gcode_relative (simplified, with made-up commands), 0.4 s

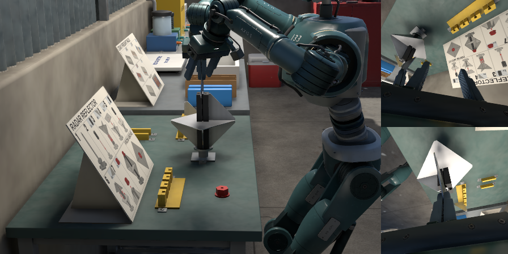R 406 23 291, 0 -35 -94, 100 0 0, 1. L 400 255 344, 35 -41 -84, 76 65 0, 60. Base. Camera 296 1805 664, 8 -95 -29, -100 -8 -2

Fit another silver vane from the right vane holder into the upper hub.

T1 G91 G1 X0.1 Y-3.7 Z-9.3 A0.0 B0.0 C0.0 S0.0
